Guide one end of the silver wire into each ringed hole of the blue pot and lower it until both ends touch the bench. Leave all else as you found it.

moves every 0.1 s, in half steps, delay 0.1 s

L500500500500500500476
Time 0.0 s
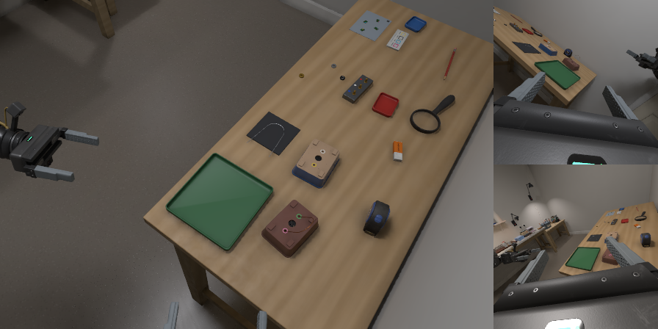C557 R495633279507507600599511493110e455645162 L420667363598507484486473405110e348599370

L516498507499496503500
L541496517500492507500
L570494529501486513500
L592494537502482518500
L602494542502478518500
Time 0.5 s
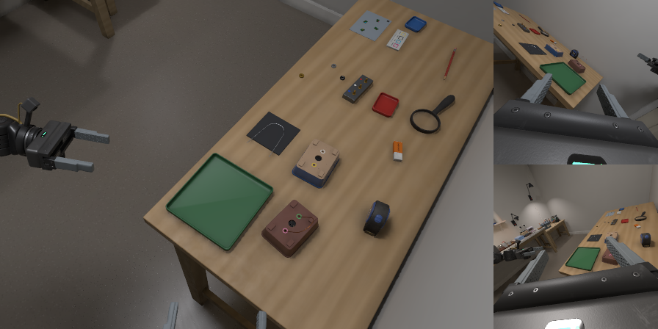C557 R495633279507507600599511493110e455645162 L428667366599511489492472404086e352596374

L604492546501478521500
L601490545501478521500
L601490545501480521500
L603490544501480521500
L602490547500480523500
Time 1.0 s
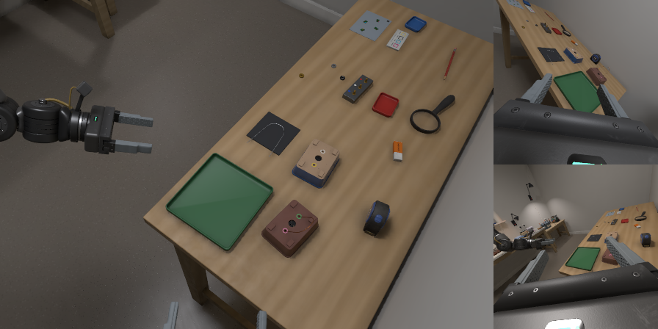C557 R495633279507507600599511493110e455645162 L456665379595529509517474405086e364589384

L601488545500480523500
L600488546500480523500
L599488545500482523500
L600486546500482526500
L597486546500482526500
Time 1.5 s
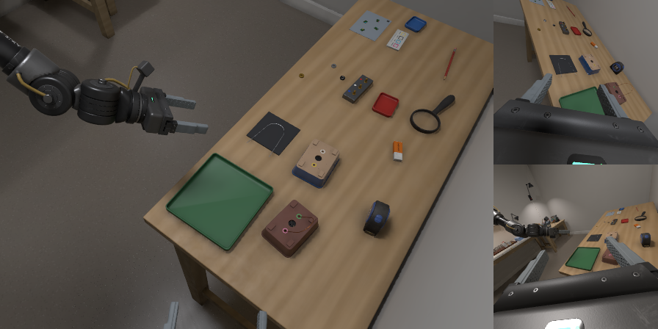C557 R495633279507507600599511492110e455645162 L482662391585547524537480409086e376589389

L598484547500482526500
L596486544498484527500
L594484545499484529500
L594482545498482532500
L594480545497482533500
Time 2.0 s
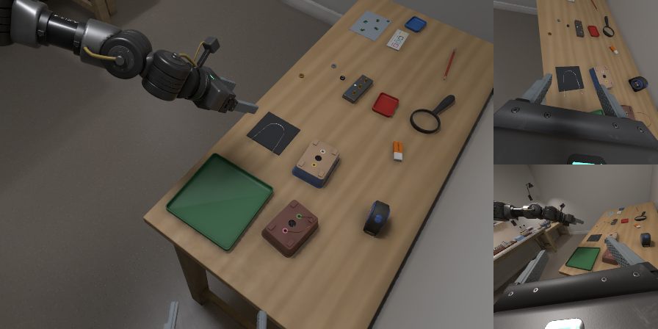C557 R495633279507507600599511492110e455645162 L507658403567565536554490417086e395596390

L590478543493482535500
L580480537492484536500
L568478530489484535500
L555480524486484535500
L538482516485486533500
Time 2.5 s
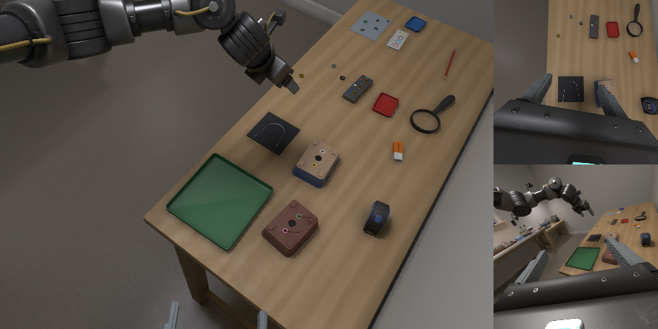C557 R495633279507507600599511492110e455645162 L528653413540583539567503426086e433599383

L523484507481486531500
L506488499478486528500
L493490493474484526500
L480492487472486522500
L474494481469486519500e559420473
